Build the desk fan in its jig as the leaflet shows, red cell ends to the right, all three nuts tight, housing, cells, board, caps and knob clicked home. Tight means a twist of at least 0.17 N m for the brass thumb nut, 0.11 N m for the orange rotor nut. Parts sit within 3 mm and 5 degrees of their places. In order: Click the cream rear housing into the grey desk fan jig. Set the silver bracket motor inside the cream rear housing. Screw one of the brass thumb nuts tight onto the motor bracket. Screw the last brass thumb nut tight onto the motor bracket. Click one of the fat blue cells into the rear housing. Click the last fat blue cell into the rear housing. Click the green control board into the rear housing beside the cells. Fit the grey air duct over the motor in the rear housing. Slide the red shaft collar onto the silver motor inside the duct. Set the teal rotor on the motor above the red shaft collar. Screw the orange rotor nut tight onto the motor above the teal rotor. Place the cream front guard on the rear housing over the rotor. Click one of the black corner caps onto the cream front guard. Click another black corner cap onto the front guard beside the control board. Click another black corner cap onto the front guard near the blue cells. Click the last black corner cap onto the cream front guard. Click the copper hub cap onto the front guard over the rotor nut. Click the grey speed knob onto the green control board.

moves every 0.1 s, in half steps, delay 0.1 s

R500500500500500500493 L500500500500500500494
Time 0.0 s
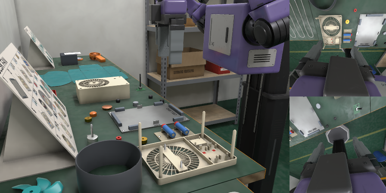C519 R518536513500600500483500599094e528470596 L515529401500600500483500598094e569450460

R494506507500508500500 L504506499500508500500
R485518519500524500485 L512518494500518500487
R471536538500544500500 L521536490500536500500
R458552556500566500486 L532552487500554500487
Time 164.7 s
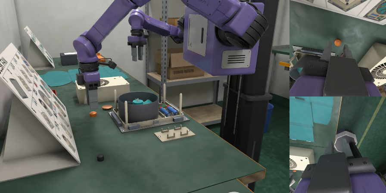C519 R490565591500600500575500567031e556535637 L452585462500600500460500592039e514480436

L500534500
L500526500502500502500
L500514500
hold
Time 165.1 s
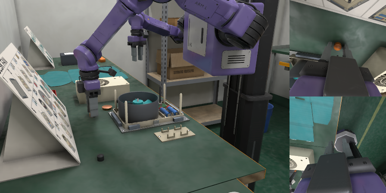C519 R490565591500600500575500567031e556535637 L452590462500600500460500592039e512483437

hold
L500500500500500500461
hold
hold
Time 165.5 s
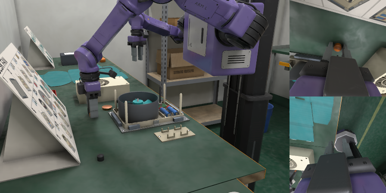C519 R490565591500600500575500567031e556535637 L452591462499600500460499592025e512483437

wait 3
L502482498
L509460498
L528434494
L551418493
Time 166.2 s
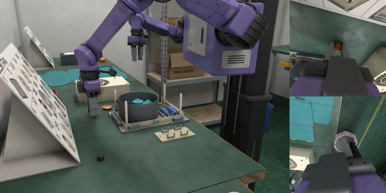C519 R490565591500600500575500567031e556535637 L453587462499600500460499592025e515478436

L568408489
L577408487e572418471
L577414487e575428470
L571426487e570440473
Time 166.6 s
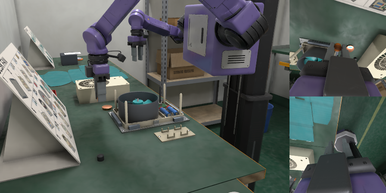C519 R490565591500600500575500567031e556535637 L464572460499600500460499592025e527464431

L560450489e556458480
L553474492e542470485
L556494490e536478488
L564502488e538476488
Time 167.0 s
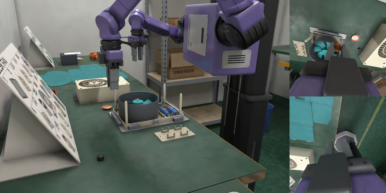C519 R490565591500600500575500567031e556535637 L474564458499600500460499592025e536457428

L581516486e542476489
L591526486e541478491
L579530487e530486495
L556526490e519492498
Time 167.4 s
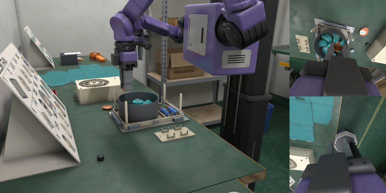C519 R490565591500600500575500567031e556535637 L488566456499600500460499592025e543453427

L530516495e506496499
L513508497e502500500
hold
hold
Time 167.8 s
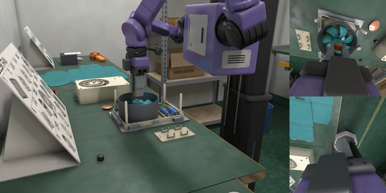C519 R490565591500600500575500567031e556535637 L493569455499600500460499592025e544453427

L500500500
hold
L500506500
L500510500498500500500
L500514500
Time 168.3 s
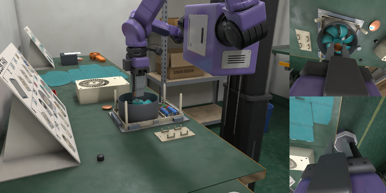C519 R490565591500600500575500567031e556535637 L493570455499600500460499592025e543453427

L500514500
L500514500
L500512500
L500514500
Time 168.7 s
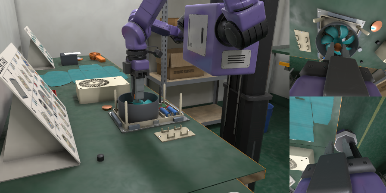C519 R490565591500600500575500567031e556535637 L493572455500600500460500592025e541454428

L500510500
L500506500
hold
hold
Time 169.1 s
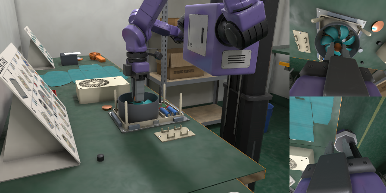C519 R490565591500600500575500567031e556535637 L494573455500600500460500592025e541454429

L500504500500544500500
L500504500500590500500e492524445
L500504500500624500500
L500504500500634500500
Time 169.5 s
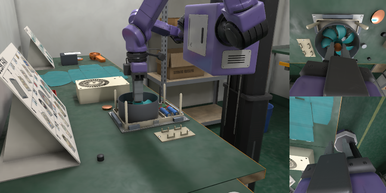C519 R490565591500600500575500567031e556535637 L494573455500600500500500600025e540457422

L500504500500636500500e493546424
L500504500500636500500
L500504500500636500500
L500502498500636500500e494554435
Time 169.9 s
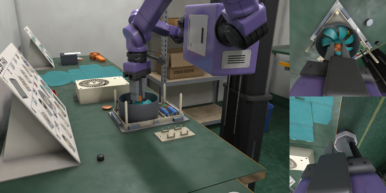C519 R490565591500600500575500567031e556535637 L494573455500600500572500570025e539464410

L498502498500636500500
L498502498500636500500
L498502498500636500500e497554452
L498502498500636500500
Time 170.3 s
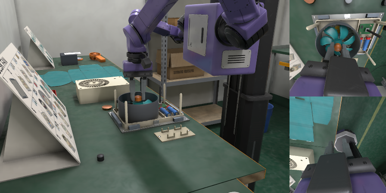C519 R490565591500600500575500567031e556535637 L494573455500600500600500496025e538473400

L498502498500634500500
L498502498500634500500e497550467
L498502498500636500500
L498502500500636500500
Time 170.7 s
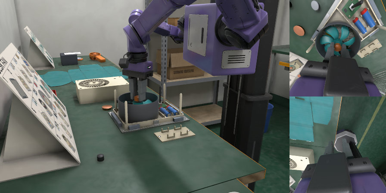C519 R490565591500600500575500567031e556535637 L494574455500600500567500425025e538482394

L498502500500636500500e497544477
L498502500500636500500
L498502500500636500500
L498502500500628500500
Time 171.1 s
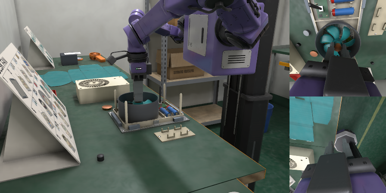C519 R490565591500600500575500567031e556535637 L494574455500600500492500400025e538488390

L498502500500590500500
Le500518492
L498502500500516500500
hold
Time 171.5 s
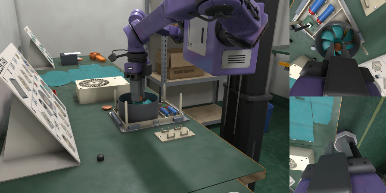C519 R490565591500600500575500567031e556535637 L494574455500600500454500411025e538492389

hold
L500500500
hold
hold
hold
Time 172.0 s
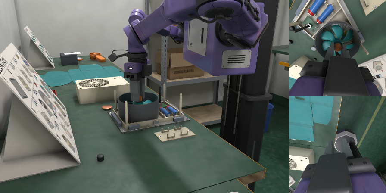C519 R490565591500600500575500567031e556535637 L494574455500600500453500412025e538492389

L500500500500500500510
L500500500500500500507
L500500500500496500500
L498500500500462500500
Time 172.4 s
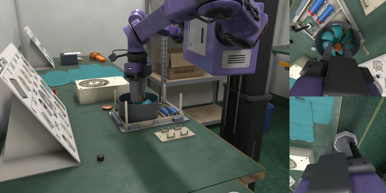C519 R490565591500600500575500567031e556535637 L494574455500600500453500412032e538492389

L498502500500418500500
L498502500500382500500e499470514
L500502500500368500500
L500500500500364500500
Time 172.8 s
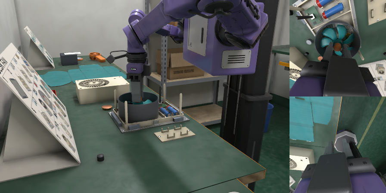C519 R490565591500600500575500567031e556534637 L494574455500600500500500400032e538487391

L500498500500364500500e501460521
L500498500500364500500
L500500500500364500500e500460527
L500500500500362500500
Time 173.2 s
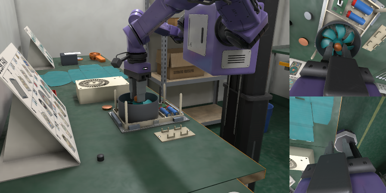C519 R490565591500600500575500567031e556534637 L494574455500600501573500431032e538480395

L500500500500362500500e500454535
L500498500498362500500
L500500500498364500500e500452543
L500500500500364500500
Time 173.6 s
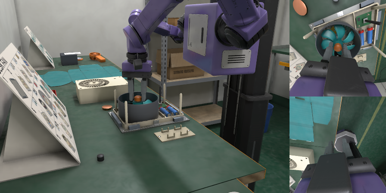C519 R490565591500600500575500567031e556534637 L494574455500600500600500507032e538471402

L500500500500364500500
L500498500500364500500e505450559
L500498500500364500500
L500500500500364500500
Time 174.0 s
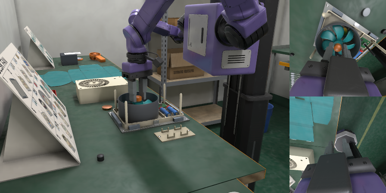C519 R490565591500600500575500567031e556535637 L494574455500600500563500578032e539463412

L500500498500364500500e504456571
L500500500500364500500
L500500500500364500500
L500500500500364500500
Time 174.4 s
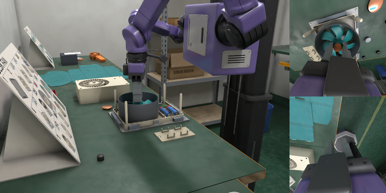C519 R490565591500600500575500567031e556534637 L494574455500600500496500600032e539457421

L500498500500364500500e508476572
L500498500500364500500
L500500500500366500500
L500500498500400500500
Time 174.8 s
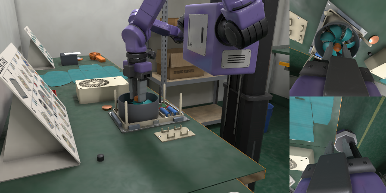C519 R490565591500600500575500567031e556534637 L494574455500600500418501557032e541452438

L500500500500446500495
L500500500500482500500
L500500500500498500495
hold
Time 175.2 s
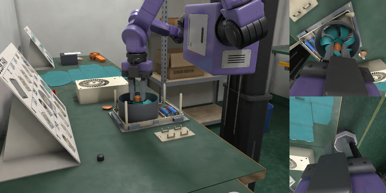C519 R490565591500600500575500567031e556534637 L494574455501600500403501526027e541451442

L498500500500502500495
hold
L498500500500504500495
L498500500500538500504
L498500500500586500500e497508450
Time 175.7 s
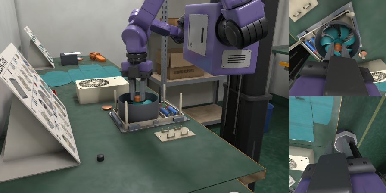C519 R490565591500600500575500567031e556534637 L494574455501600500404501527024e541451441

L498500500502624500500
L498500500502642500500
L498500500502646500500e493526414
L498500500500646500500
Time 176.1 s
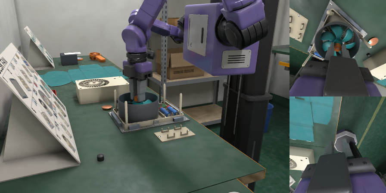C519 R490565591500600500575500567031e556535637 L494574455500600499444501583024e540454429

L498500500502646500500e494538410
L498500500502644500500
L498500500502644500500e495550415
L498500500500644500500
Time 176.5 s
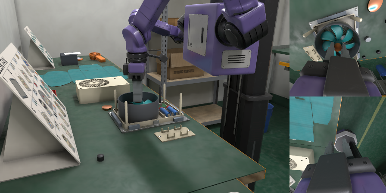C519 R490565591500600500575500567031e556535637 L494574455500600499528501596024e539461415

L498500500500644500500e495558423
L498500500500644500500
L498500500500644500500
L498500500500644500500e498558446
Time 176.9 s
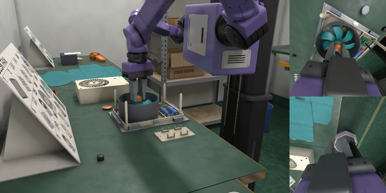C519 R490565591500600500575500567031e556535637 L494574455500600500591501541024e538470403

L498500500500644500500
L498500500500644500500
L498500500500644500500e498552463
L498500500500644498500
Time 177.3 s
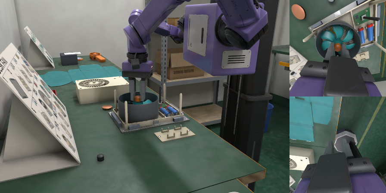C519 R490565591500600500575500567031e556535637 L494574455499600500590500457024e538479396

L498500500500646498500
L498500500500646500500e499546475
L498498500500646500500
L498498500500644500500
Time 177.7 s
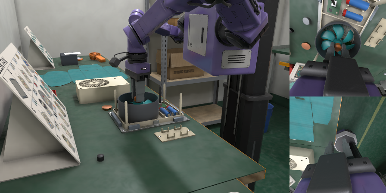C519 R490565591500600500575500567031e556535637 L494574455500600500525500403024e538487391

L498498500500644500500e500540482
L498498500500644500500
L498498500500644500500
L498498500500642500500
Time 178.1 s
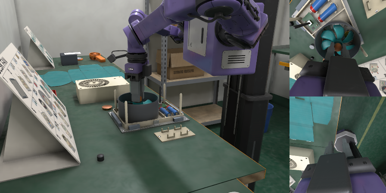C519 R490565591500600500575500567031e556535637 L494574455500600500443500418024e538494388

L498498500500606500500
L498498500500560500500e502516492
hold
hold
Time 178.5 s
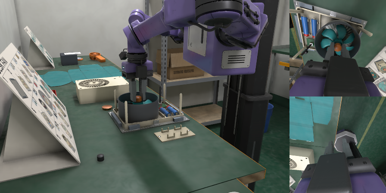C519 R490565591500600500575500567031e556535637 L494574455500600500407500462024e538497387

hold
L500500500500500500500
hold
hold
hold
L500500500500500500500
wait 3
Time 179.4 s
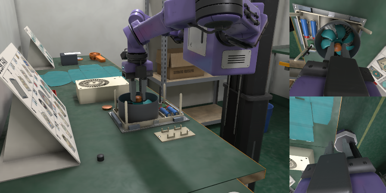C519 R490565591500600500575500567031e556535637 L494574455500600500407500464024e538497387

hold
L500500500500498500510
L500500500500498500508
hold
hold
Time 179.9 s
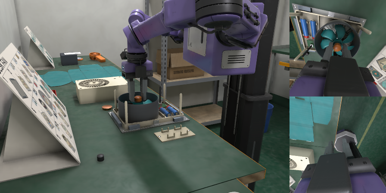C519 R490565591500600500575500567031e556535637 L493574455500600500407500464032e538497387

L502500500500476500500
L500498500500432500500
L500498500500390500500
L498498500500366500500e500470510
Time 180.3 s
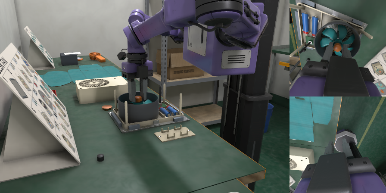C519 R490565591500600500575500567031e556535637 L494574455500600500417500444032e538496387

L500500502500358500500
L500500500500356500500
L500500500500356500500e501464515
L500498500500356500500
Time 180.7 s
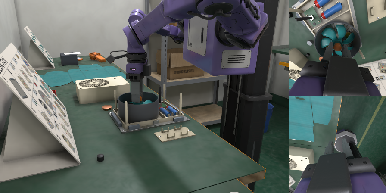C519 R490565591500600500575500567031e556534637 L493574455500600500497500400032e538488390

L500498500500356500500
L500500500500356500500e501458523
L500500500500356500500
L502500500500358500500
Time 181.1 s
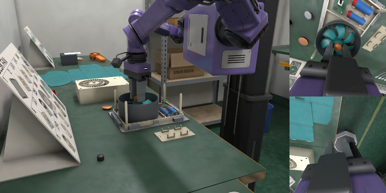C519 R490565591500600500575500567031e556534637 L493574455500600501574500433032e538481394

L500498500500358500500e502452535
L500500500500356500500
L500500500500356500500e500452543
L500500500500356500500
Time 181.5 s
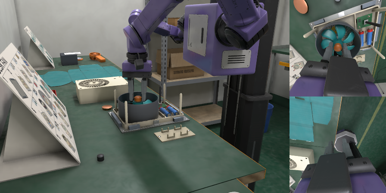C519 R490565591500600500575500567031e556535637 L494574455499600500600501502032e538475399

L500498500500358500500
L500500500500356498500e503448560
L500498498500356498500
L500500500500356500500e505454567
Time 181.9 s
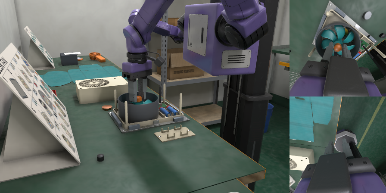C519 R490565591500600500575500567031e556535637 L494574455500600500555500584032e539463411

L500500498500358500500
L502500500500358500500
L500500500500358500500
L500498500500358500500e506468579
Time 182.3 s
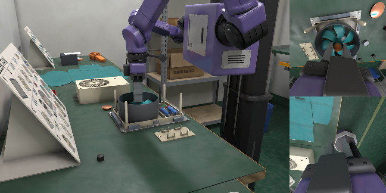C519 R490565591500600500575500567031e556535637 L494574455500600500472500596032e540456425

L498500500500358500500
L500500500500358500500
L500500498500378500500
L500498498500424500500
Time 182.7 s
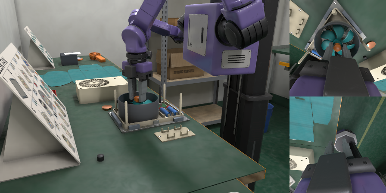C519 R490565591500600500575500567031e556534637 L493574455500600500410500544032e541452439

L500500500500466500495
hold
L500500500500500500495
L500500500
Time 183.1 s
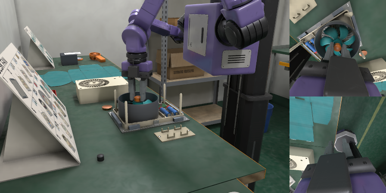C519 R490565591500600500575500567031e556534637 L494574455500600500404500529025e541451441

L500500500500502500495
hold
L500500500500522500495e499504479
L500500500500568500504
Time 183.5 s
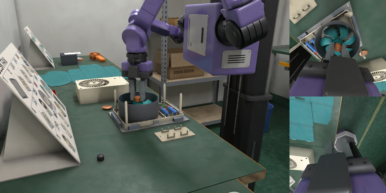C519 R490565591500600500575500567031e556535637 L494574455500600499405500532024e541451440

L500500500500610500500
L500500500502636500500
L500500500502642498500e492526416
L500500500500644498500
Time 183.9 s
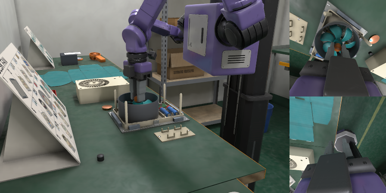C519 R490565591500600500575500567031e556535637 L494574455500600499450500587024e540454429

L500500500500644500500e491540412
L500500500500644500500
L500500500500644500500
L500500500500644500500e495552423
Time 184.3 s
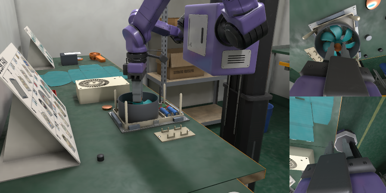C519 R490565591500600500575500567031e556535637 L494574455500600500534501594024e539461415

L500500500500644500500
L500500500500644500500
L500500500500644500500e497558440
L498500498500644500500
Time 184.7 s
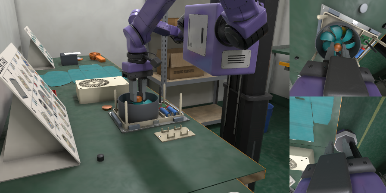C519 R490565591500600500575500567031e556535637 L494574455499600500594501535024e538470403

L498498498500644500500
L498498498500644500500e499552459
L498498498500644500500
L498498498500644500500
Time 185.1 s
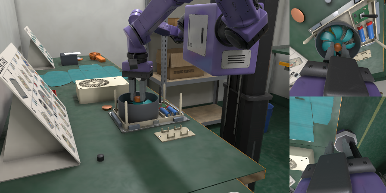C519 R490565591500600500575500567031e556535637 L494574455500600500592500461024e538477397

L498498500500644500500e498548471
L498498500500644500500
L498498500500644500500
L498498500500646500500
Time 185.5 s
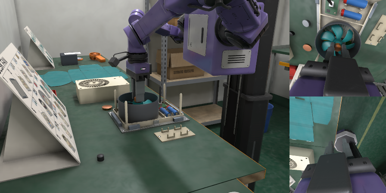C519 R490565591500600500575500567031e556534637 L494574455500600500519500402024e538487391

L498498500500646500500e500540484
L498498500500644500500
L498498500500644500500
L498498500500644500500e501534488
